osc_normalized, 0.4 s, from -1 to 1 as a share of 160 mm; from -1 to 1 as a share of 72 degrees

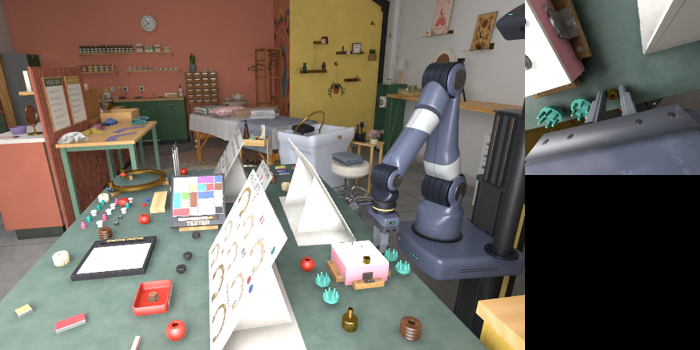R 329 140 16, 0 0 -100, 7 -100 0, 26. Base. Camera 736 997 547, -6 -95 -31, -100 7 -3

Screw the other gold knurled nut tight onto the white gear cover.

[-0.003, 0.004, -0.011, 0.000, 0.000, 0.000, 1.00, 0.000, 0.000, 0.000]
